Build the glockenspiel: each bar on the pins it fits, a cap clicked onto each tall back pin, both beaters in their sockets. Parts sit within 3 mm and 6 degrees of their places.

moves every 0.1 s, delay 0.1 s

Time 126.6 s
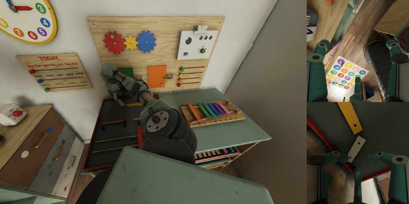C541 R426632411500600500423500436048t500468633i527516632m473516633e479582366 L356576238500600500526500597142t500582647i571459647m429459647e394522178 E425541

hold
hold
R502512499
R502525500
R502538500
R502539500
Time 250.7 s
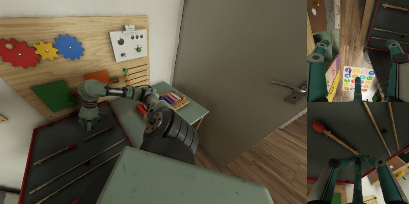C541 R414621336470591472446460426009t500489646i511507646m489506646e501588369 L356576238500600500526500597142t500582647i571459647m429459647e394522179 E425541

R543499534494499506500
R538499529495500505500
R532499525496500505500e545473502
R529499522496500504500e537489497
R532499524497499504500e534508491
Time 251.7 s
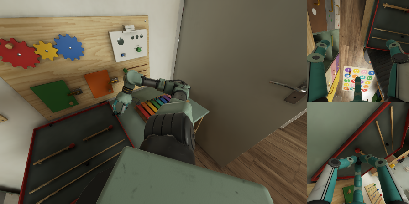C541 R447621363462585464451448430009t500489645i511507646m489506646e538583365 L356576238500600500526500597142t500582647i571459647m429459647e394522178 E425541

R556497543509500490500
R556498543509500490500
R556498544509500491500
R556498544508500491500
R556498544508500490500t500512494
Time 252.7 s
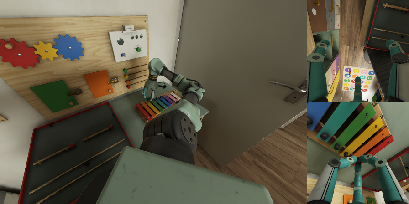C541 R493621401484598486442479422009t500489646i511507646m489506646e551580360 L356576238500600500526500597142t500582647i571459647m429459647e393522179 E425541

R556498543509500491500
R555498543509500490500e493505502
R551502540508500491500
R541512533507500492500
R529519523i479491487m522492487
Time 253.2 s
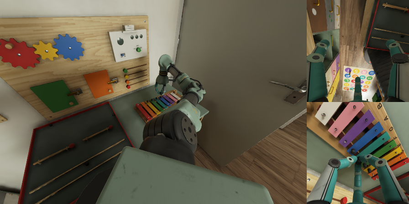C541 R516621419497600497440495420009t500489646i511507646m489506646e549582361 L356576238500600500526500597142t500582647i571459647m429459647e393522179 E425541

R517520512503500497500
R507514505
R502507500
R500503499
hold
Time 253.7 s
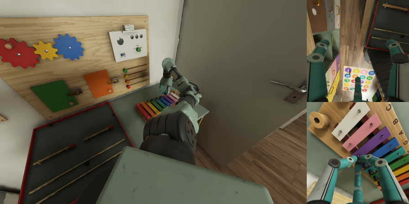C541 R521628423500600500440500420009t500489645i511507646m489507646e547586360 L356576238500600500526500597142t500582647i571459647m429459647e393522178 E425541

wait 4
R500498498
hold
R500498498
R500498498
hold
hold
hold
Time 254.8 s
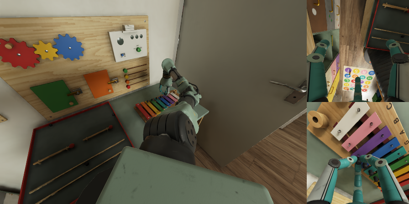C541 R521628423500600500440500420009t500489645i511507646m489507646e547586360 L356576238500600500526500597142t500582647i571459647m429459647e393522178 E425541

R501499499t500511494m522493486
R501501499
R502503499
R502505499
R502505499
R501505499i478492486m521492487
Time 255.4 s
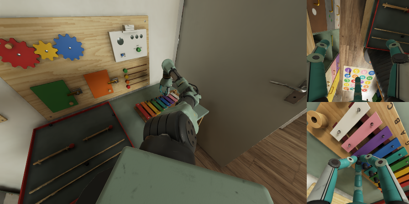C541 R521630423500600500440500420009t500489645i512507646m490507646e547587360 L356576238500600500526500597142t500582647i571459647m429459647e393522178 E425541

R500505499
R500505499
hold
hold
R501499498
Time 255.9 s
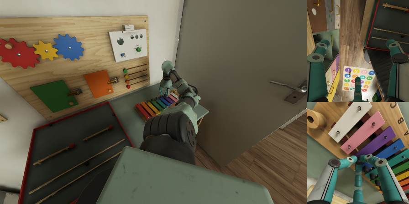C541 R521632424500600500440500420009t500490645i512507646m490507646e546589359 L356576238500600500526500597142t500582647i571459647m429459647e393522178 E425541

hold
hold
Rt500507497i485495492m514494492
Rt500502499i496499498m504499498
Rt500499500i501500500m499501500
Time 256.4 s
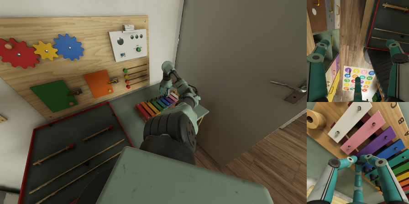C541 R521632423500600500440500420009t500489646i512507646m489507646e546589359 L356576238500600500526500597142t500582647i571459647m429459647e393522178 E425541

Rt500498500i502501500m498501500
Rt500496500i502502500m498502500
Rt500495500i503503500m497502500
Rt500494500i503503500m496502500
Ri502501500
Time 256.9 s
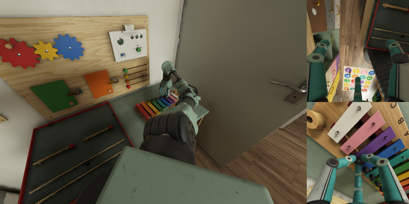C541 R521633423500600500440500420018t500484646i515509646m486509646e546589359 L356576238500600500526500597142t500582647i571459647m429459647e393522178 E425541

hold
hold
R500497499
R500493498t500499501
R500490498
R500487497
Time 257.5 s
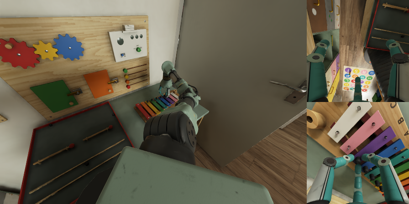C541 R521632423500600500440500420024t500480646i517510646m483510646e547588359 L356576238500600500526500597142t500582647i571459647m429459647e393522178 E425541

R499487497
R499490497
hold
hold
hold
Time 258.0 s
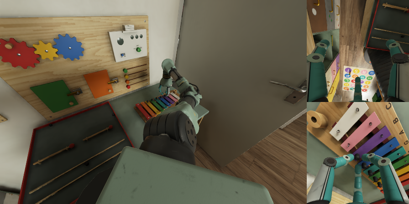C541 R521629423500600500440500420024t500480647i517510646m483510646e547586360 L356576238500600500526500597142t500582647i571459647m429459647e393522178 E425541

R501496499t500505500i496498500m503498500
R501495499
Rt500506500i496498500m503498500
R501496499t500506500i496497500m503497500
Rt500505500i496497500m503498500
R501498499t500506500i496497500m504498500
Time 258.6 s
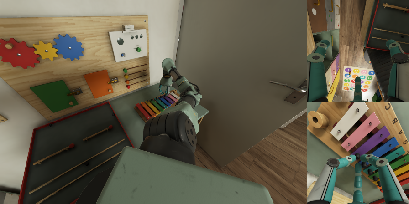C541 R521628423500600500440500420012t500487647i512507647m486508646e547586360 L356576238500600500526500597142t500582647i571459647m429459647e393522178 E425541

R500502499t500506500i495498500m504498500
R500506499t500506500i495498500m504498500
R500510498i495498500m504498500
R501512498i495497499m504497500
R501514498i496497499m504497500
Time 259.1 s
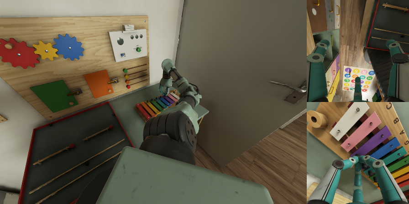C541 R521629423500600500440501420001t500494647i507505648m491506647e547587360 L356576238500600500526500597142t500582647i571459647m429459647e393522179 E425541

R501517498m505497500
R501517498t500506497i492494495m507496496
R501515497t500506497i491493494m508495495
R501509497498501501500
R501502497
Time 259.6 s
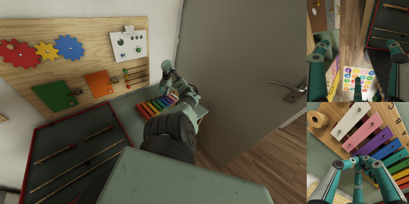C541 R521630425501600502440502420000t500495646i507506648m493505647e546588361 L356576239500600500526500597142t500582647i571459647m429459647e393522180 E425541

R501495497
R500488497
R500487497
Rt500507497i491494495m507495495
Rt500508496i490493494m508495494
